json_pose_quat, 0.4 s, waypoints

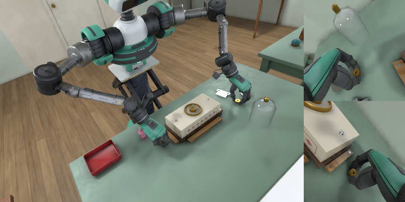R 517 -200 15, 0 -1 -100, 94 34 -1, 16, tips 15 30 124, 24 61 125, 6 62 125, -10 43 56, -22 42 51. L 580 245 15, 0 0 -100, -98 -18 0, 16, tips 15 -27 124, 24 -58 125, 6 -59 125, -10 -43 56, -22 -42 51. Base. Camera 966 -426 674, -68 35 -64, 56 81 -16
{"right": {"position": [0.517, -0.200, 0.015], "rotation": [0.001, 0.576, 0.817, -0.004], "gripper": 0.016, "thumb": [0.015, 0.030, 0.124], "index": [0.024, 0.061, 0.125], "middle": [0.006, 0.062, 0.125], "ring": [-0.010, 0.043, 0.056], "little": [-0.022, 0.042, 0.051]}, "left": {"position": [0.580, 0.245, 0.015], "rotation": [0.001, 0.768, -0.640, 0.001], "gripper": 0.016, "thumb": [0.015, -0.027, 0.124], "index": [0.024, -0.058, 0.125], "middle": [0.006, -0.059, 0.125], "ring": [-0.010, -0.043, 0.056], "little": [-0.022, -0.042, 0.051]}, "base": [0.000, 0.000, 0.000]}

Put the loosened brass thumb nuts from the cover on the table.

{"right": {"position": [0.518, -0.200, 0.015], "gripper": 0.021, "thumb": [0.015, 0.028, 0.125], "index": [0.024, 0.063, 0.125], "middle": [0.006, 0.065, 0.125], "little": [-0.021, 0.041, 0.052]}, "left": {"position": [0.580, 0.245, 0.014], "gripper": 0.022, "thumb": [0.014, -0.025, 0.124], "index": [0.024, -0.062, 0.126], "middle": [0.006, -0.062, 0.126], "ring": [-0.011, -0.044, 0.055], "little": [-0.021, -0.041, 0.052]}}
